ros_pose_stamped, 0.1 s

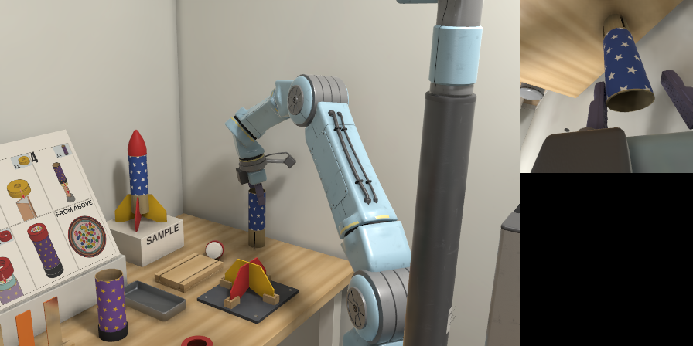R 554 -345 134, -13 -16 -98, 78 -62 0, 60. Camera -258 825 660, 54 -78 -30, -82 -57 1
pose: {position: {x: 0.5541, y: -0.3452, z: 0.1335}, orientation: {x: 0.896, y: 0.432, z: -0.094, w: 0.045}}
gripper: {position: 0.0600}

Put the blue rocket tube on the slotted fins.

pose: {position: {x: 0.5541, y: -0.3452, z: 0.1345}, orientation: {x: 0.896, y: 0.432, z: -0.094, w: 0.045}}
gripper: {position: 0.0410}
